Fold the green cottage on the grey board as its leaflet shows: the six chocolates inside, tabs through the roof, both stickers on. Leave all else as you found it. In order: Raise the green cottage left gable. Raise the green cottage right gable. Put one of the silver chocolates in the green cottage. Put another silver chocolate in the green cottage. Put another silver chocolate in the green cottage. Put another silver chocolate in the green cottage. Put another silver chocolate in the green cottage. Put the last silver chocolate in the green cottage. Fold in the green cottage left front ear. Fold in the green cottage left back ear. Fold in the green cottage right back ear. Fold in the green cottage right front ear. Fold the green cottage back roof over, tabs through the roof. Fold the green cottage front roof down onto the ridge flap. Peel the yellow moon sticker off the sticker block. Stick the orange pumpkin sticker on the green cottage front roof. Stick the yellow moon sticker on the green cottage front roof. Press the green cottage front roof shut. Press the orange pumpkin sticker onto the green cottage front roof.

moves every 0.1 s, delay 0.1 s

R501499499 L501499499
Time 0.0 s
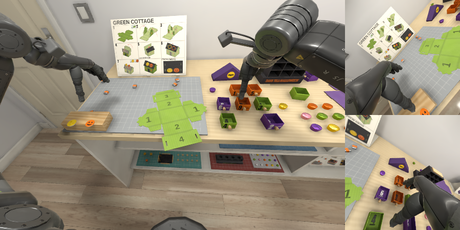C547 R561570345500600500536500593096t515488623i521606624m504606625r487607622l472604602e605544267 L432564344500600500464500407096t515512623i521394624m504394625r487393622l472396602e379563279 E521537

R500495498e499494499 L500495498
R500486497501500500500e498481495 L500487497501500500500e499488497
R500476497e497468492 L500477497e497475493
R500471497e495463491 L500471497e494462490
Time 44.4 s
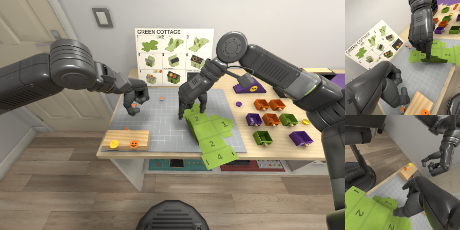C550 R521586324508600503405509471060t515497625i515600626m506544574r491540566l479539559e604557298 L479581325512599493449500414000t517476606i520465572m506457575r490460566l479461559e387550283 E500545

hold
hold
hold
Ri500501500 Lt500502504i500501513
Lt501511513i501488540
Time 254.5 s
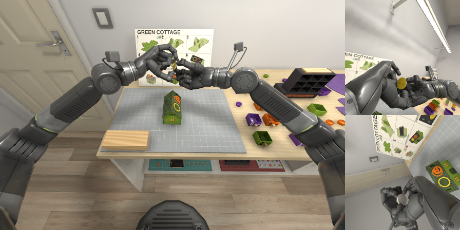C550 R505556350406465500474572564018t516521607i518563608m507544564r490542557l478541552e612581285 L508556350594534499482547414029t516483607i516423607m507457575r490460566l478460559e400583288 E500545

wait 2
Lt501495500i501505501
hold
Li501505500
Lt500497500i500505500
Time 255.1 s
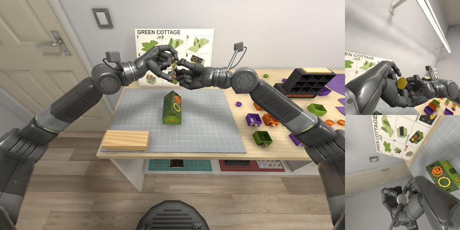C550 R505556350406465500474572564018t516521607i518563608m507544564r490542557l478541552e612581285 L508556350594534499482547414022t517479607i517427608m507457575r490460566l478460559e400583288 E500545

Li500505500
Li500505500
Lt501499500i501505500
Lt501497500i501505500
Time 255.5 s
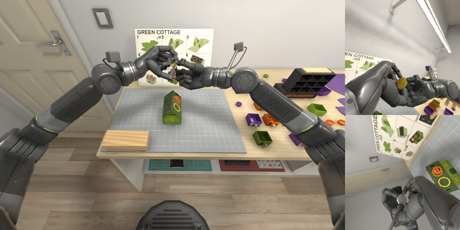C550 R505556350406465500474572564018t516521607i518563608m507544564r490542557l478541552e612581285 L508556350594534499482547414017t517477607i517433608m507457575r490460566l478460559e400583288 E500545

Lt501496500i500500499
Lt500499499i500502499
Lt500497498i501505497m500500498r500500498l501500499
Lt500494498i501509497m500500497r500500497l501500497
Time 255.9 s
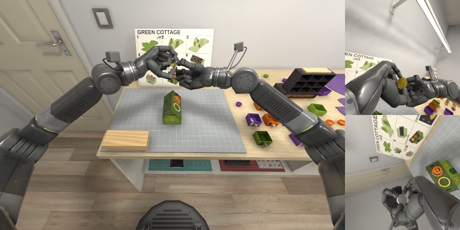C550 R505556350406465500474572564018t516521607i518563608m507544564r490542557l478541552e612581285 L508556350594534499482547414015t517476606i517433608m507457574r490460566l479460559e400583288 E500545

Lt500493498m500500497
Lt500493497i501509497m500500497r500500497
Lt500492497m500500497r500500497l500500498
Lm500500497l500500498
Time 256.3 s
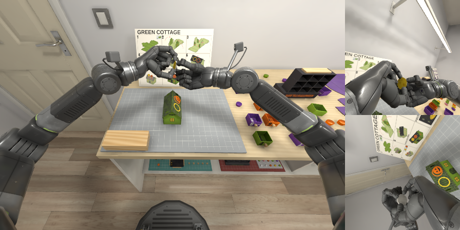C550 R505556350406465500474572564018t516521607i518563608m507544564r490542557l478541552e612581285 L508556350594534499482547414014t517475607i518435607m507457570r490460562l479460556e400583288 E500545

Li501508498m500500497r500500497l500500498
Lm500500497r500500497l500499498
hold
Lm500500497r500499497l500499498
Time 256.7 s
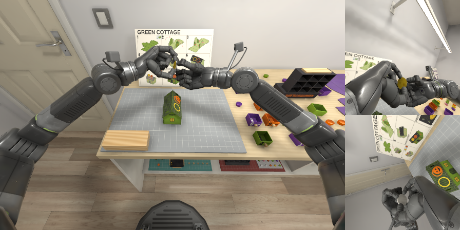C550 R505556350406465500474572564018t516521607i518563608m507544564r490542557l478541552e612581285 L508556350594534499482547414014t517475607i517434608m507457567r491460559l479459553e400583288 E500545

hold
Ri501496498
Rt500501500i500498500 Lm500499498r499499499l500499499
Rt500499500i500501500
Rt500498500
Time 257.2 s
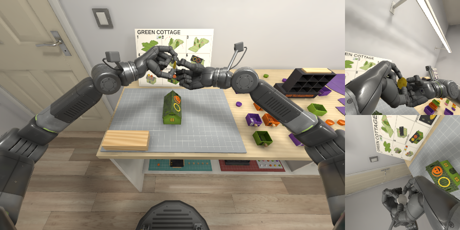C550 R505556350406465500474572564018t516521607i518563609m507544564r490542557l478541552e612581285 L508556350594534499482547414014t517475607i517434608m507456563r490459557l478458552e400583288 E500545

Rt500497500i500503500 Lm500499499r500498499l500500499
Rt500497500i500503500
Ri499509500m500499504r500499504l500498502
Rt500500499i499508499m500500506l501498503
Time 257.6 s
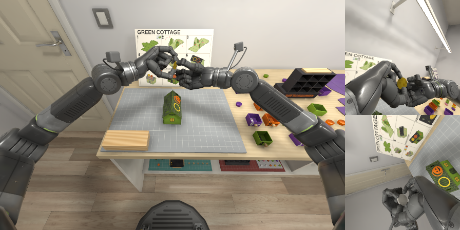C550 R505556350406465500474572564023t516517607i518567609m507544565r490542558l478541553e612581285 L508556350594534499482547414015t516475608i517435608m507455563r490457556l478458551e400583288 E500545

Rt500502499m500500506l500499505
Rt500504499m500500506r500500502l500500504
R501499499t500503500r500500502l500500503
R508502499m500500503r500500502
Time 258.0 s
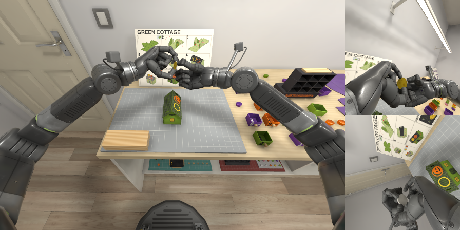C550 R505556350406465500474572564023t516520606i517573608m507543573r490541562l478539558e612581285 L508556350594534499482547414015t516475608i517435608m507455563r490457556l478458551e400583288 E500545

R516505499r500500502l501500502
R522507499r500500502 Lt501492495
R524508498r500500502
R524508499
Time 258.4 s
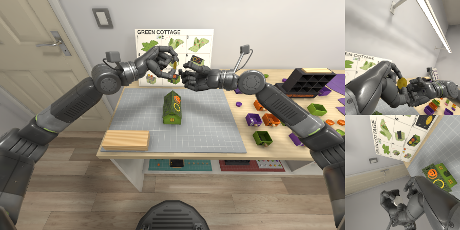C550 R513559350406465501474572564022t516521606i517573608m507544574r490541565l479539560e616583280 L508556350594534499482547414015t517475608i517435608m507455563r490457556l478458551e400583288 E500545

R522507499r500499501
R513504499
R505501499
hold
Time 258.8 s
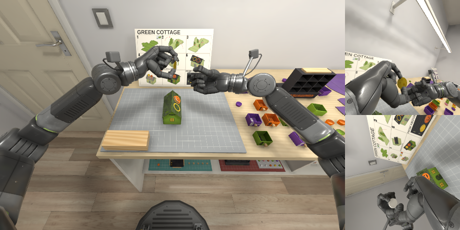C550 R519561350406465500474572564022t516521606i517573608m507544574r490540566l479539560e618585276 L508556350594534499482547414015t517475608i517434608m507455563r490457556l478458551e400583288 E500545

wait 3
R499499498
R498499498
hold
hold
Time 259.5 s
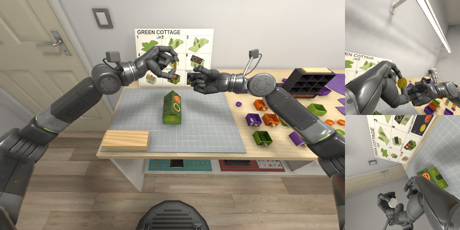C550 R519561350406465500474572564022t516521606i517573608m507544574r490540566l479539560e618585276 L508556350594534499482547414015t517475608i517434608m507455563r490457556l478458551e400583288 E500545

hold
L500503496501503503500
L501507494503507506500
L501510493505511508500
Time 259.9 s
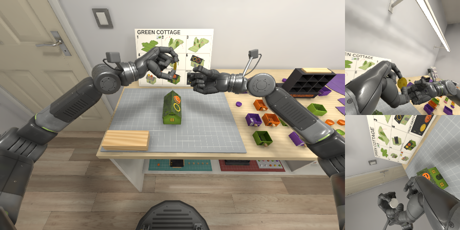C550 R519561350406465500474572564022t516521606i517573608m507544574r490540566l479539560e618585276 L509558348592538496476548416015t517475608i517434608m507455563r490457556l478458551e399581288 E500545

L502512491506513510500t501492495i501507498
L503514489506514511500
L504516488507514511500
L503517487507514511500
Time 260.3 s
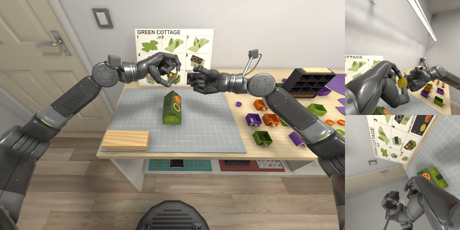C550 R519561350406465500474572564022t516521606i517573608m507544574r490540566l479539560e618585276 L509565344584552483454550426015t517474607i517434608m507455563r490457556l478458551e402582290 E500545

L503517486507514512500
L503517486507513512500
L504518487508513512500
L503519486508512512500
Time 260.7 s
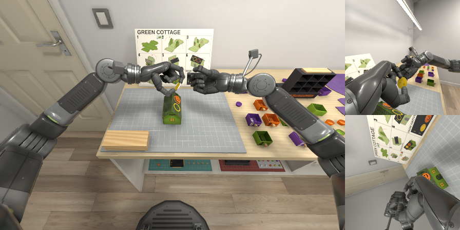C550 R519561350406465500474572564022t516521606i517573608m507544574r490540566l479539560e618585276 L510573339569567474433547442015t518474607i517434608m507455563r490457556l478458551e405582292 E500545

L504520486508512513500e505492507
L504521485508512513500
L504521485508512513500
L504522484509511513500
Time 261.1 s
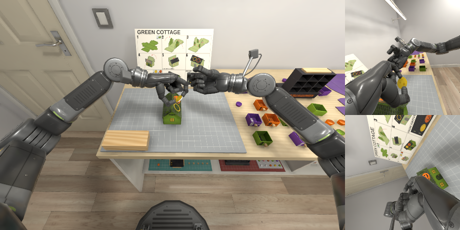C550 R519561350406465500474572564022t516521606i517573608m507544574r490540566l479539560e618585276 L511583333551581472417539460015t518474607i517434608m507455563r490457556l478458551e408580295 E500545

L504522484509511513500
L504523483509510513500
L504524483510510513500
L504525483510510513500
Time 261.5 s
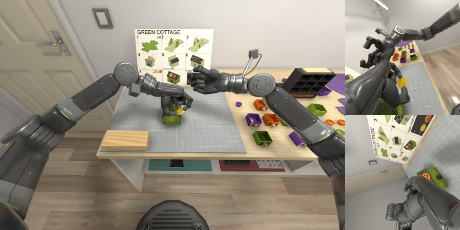C550 R519561350406465500474572564022t516521606i517573608m507544574r490540566l479539560e618585276 L512593327531592478406527478015t518474607i517434608m507455563r490457556l478458551e410578297 E500545

L504526483510509512500
L504528482511509512500
L504530482511509513500e507496505
L504531482511508513500
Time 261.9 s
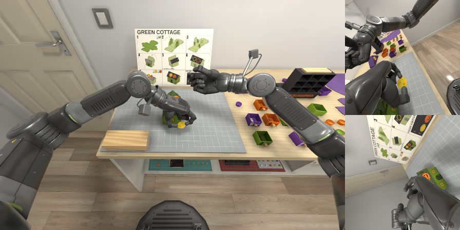C550 R519561350406465500474572564022t516521606i517573608m507544574r490540566l479539560e618585276 L513605320512599489401511493015t518474607i517434608m507455563r490457556l478458551e413577299 E500545

L504532483511507511500
L503531487508504507500
L501526491504502504500
L500515495
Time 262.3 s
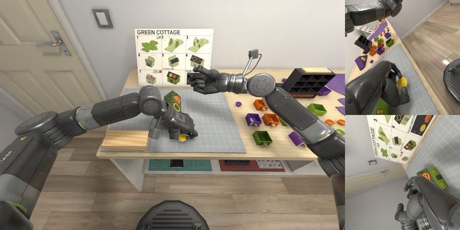C550 R519561350406465500474572564022t516521606i517573608m507544574r490540566l479539560e618585276 L514618316500600500400500501015t518474607i517434608m507455563r490457556l478458551e416580299 E500545

hold
hold
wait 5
L498501499
L498503499
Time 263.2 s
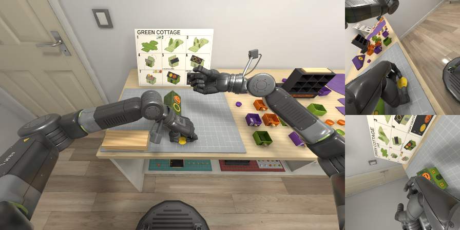C550 R519561350406465500474572564022t516521606i517573608m507544574r490540566l479539560e618585276 L514620315500600500400500501015t518474607i517434608m507455563r490457556l478458551e416580299 E500545

L499505498
L499505498
L499505498
L499505498t499493495
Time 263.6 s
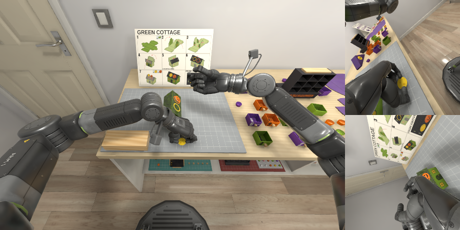C550 R519561350406465500474572564022t516521606i517573608m507544574r490540566l479539560e618585276 L514622315500600500400500501015t518474607i517434608m507455563r490457556l478458551e416582298 E500545

hold
hold
Lt500495498i501506499
Lt500498499i500502500
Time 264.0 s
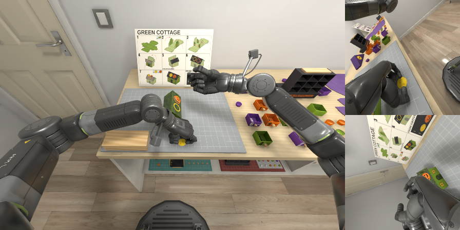C550 R519561350406465500474572564022t516521606i517573608m507544574r490540566l479539560e618585276 L514623315500600500400500501015t517474607i517434608m507455563r490457556l478458551e416582298 E500545

Lt500501500i500499500
Lt500502500
Lt500503500i500498500
Lt500503500i500497500
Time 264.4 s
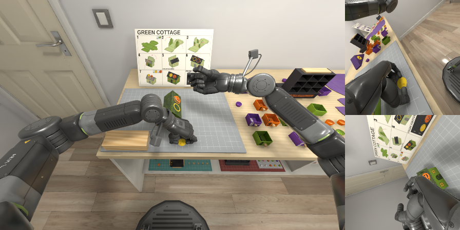C550 R519561350406465500474572564022t516521606i517573608m507544574r490540566l479539560e618585276 L514623315500600500400500501017t517475607i517433608m507455563r490457556l478458551e415582298 E500545

Lt499506500i499492500m500501502r500501501l500501501
Lt499507500i499491501m500501505r500501502
Li499491501m500501506r500502506l501502505
Lt500504500i499493501m500500506r500501504l501501504
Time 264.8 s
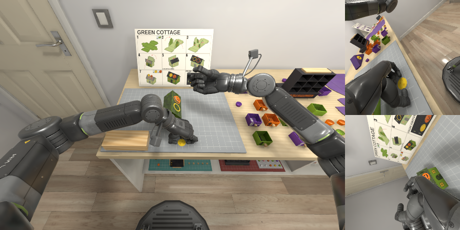C550 R519561350406465500474572564022t516521606i517573608m507544574r490540566l479539560e618585276 L514623315500600500400500501025t516482606i517427607m507456566r490458557l478459552e416582298 E500545

Lt500502500m500500506r500501507l501501506
Lt500500499i499498501m500501506r500501506l500501505
Lt500498500i500502500r500501504
Lt500495499i500505499m500500499r499500500l501500500
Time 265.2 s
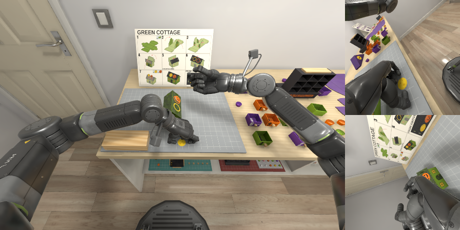C550 R519561350406465500474572564022t516521606i517573608m507544574r490540566l479539560e618585276 L514623315500600500400500501028t516483606i516423607m507457573r490460565l478461559e415582298 E500545

Lt501493499i501507499m500500497r500500497l501499497
L499498499i501507499
L499495499t501496500m500500497r500500497
L500489499i500501500m500500497r500500497l500500498
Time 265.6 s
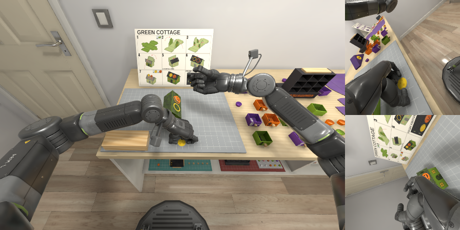C550 R519561350406465500474572564022t516521606i517573608m507544574r490540566l479539560e618585276 L514623315500600500400500501018t517476605i517430606m507457571r490460563l479460556e415582298 E500545

L500484499t499505501i499495502m500500504r500500502l500500502
L500478499r500500504
L499476499l500500503
L499482499t500502500l500500502
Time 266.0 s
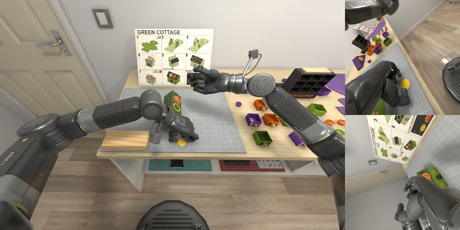C550 R519561350406465500474572564022t516521606i517573608m507544574r490540566l479539560e618585276 L514616315500600500400500501023t516480606i516427608m507457574r490460565l479460558e416578300 E500545

L499493499r500500501
hold
hold
R499501498504498498500t500498500i499501500 L497486502500500497500t501495500i501505500
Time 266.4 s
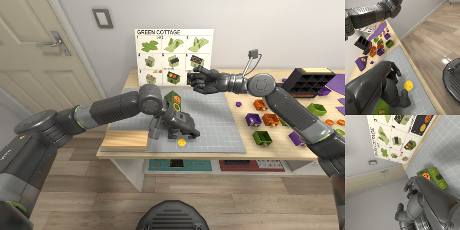C550 R519561350406465500474572564022t516521606i517573608m507544574r490540566l479539560e618585276 L514613315500600500400500501024t516481606i516426608m507457575r490460566l479460559e416578300 E500545

R499503496509494496500 L493472506500500493500
R498505494512491494500 L487466512501500488500t500496500e479493492
R498506494514490492500i500501500 L482469516500500484500i500501500
R498507494515490492500 L479474520500500481500t499501499i500502499m500500499
